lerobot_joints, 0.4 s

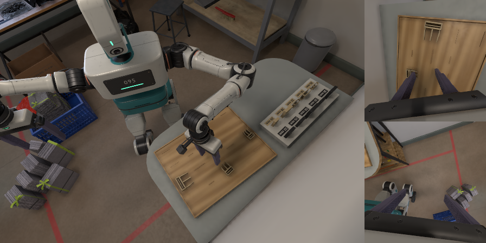R joints 154 65 -116 106 -56 115 -138, 330 -350 232, 0 0 -100, 0 -100 0, 128. L joints 97 44 -81 99 -95 105 1, 502 245 72, 15 15 -98, -78 -59 -21, 65. Torso joints 171. Base. Camera 746 157 833, -50 2 -87, 23 97 -11
{"right_j1.pos": 154.3, "right_j2.pos": 65.4, "right_j3.pos": -115.8, "right_j4.pos": 105.6, "right_j5.pos": -55.9, "right_j6.pos": 115.4, "right_j7.pos": -138.0, "right_grip.pos": 100, "left_j1.pos": 97.2, "left_j2.pos": 43.6, "left_j3.pos": -81.4, "left_j4.pos": 99.1, "left_j5.pos": -94.9, "left_j6.pos": 104.6, "left_j7.pos": 1.3, "left_grip.pos": 51, "t1.pos": 170.8, "forward.pos": 0.0, "left.pos": 0.0, "turn_left.pos": 0.0}

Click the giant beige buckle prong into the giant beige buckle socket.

{"right_j1.pos": 154.2, "right_j2.pos": 65.5, "right_j3.pos": -115.8, "right_j4.pos": 105.5, "right_j5.pos": -55.8, "right_j6.pos": 115.4, "right_j7.pos": -138.1, "right_grip.pos": 100, "left_j1.pos": 102.9, "left_j2.pos": 19.6, "left_j3.pos": -93.6, "left_j4.pos": 72.4, "left_j5.pos": -86.4, "left_j6.pos": 103.5, "left_j7.pos": -13.1, "left_grip.pos": 51, "t1.pos": 170.6, "forward.pos": 0.0, "left.pos": 0.0, "turn_left.pos": 0.0}
